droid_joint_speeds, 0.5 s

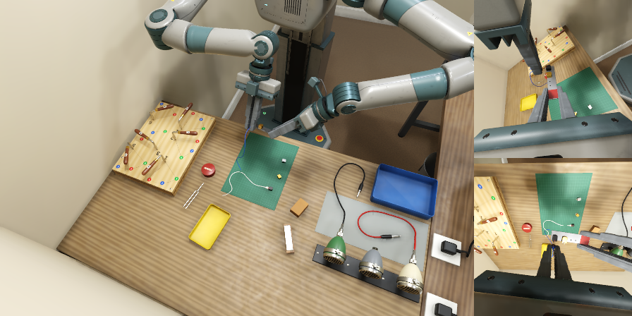R joints 84 1 -87 108 -121 98 -79, 553 132 260, 44 6 -90, -5 100 4, 8. L joints 88 72 -106 129 -98 29 -43, 522 207 236, 34 -65 -68, -90 -2 -44, 23. Torso joints 801. Camera 1049 487 1056, -40 -35 -85, -56 83 -8

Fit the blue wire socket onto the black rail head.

[0.00, 0.00, 0.00, 0.00, 0.00, 0.00, 0.00, 1.00, 0.00, 0.00, 0.00, 0.00, 0.00, 0.00, 0.00, 1.00, 0.000]
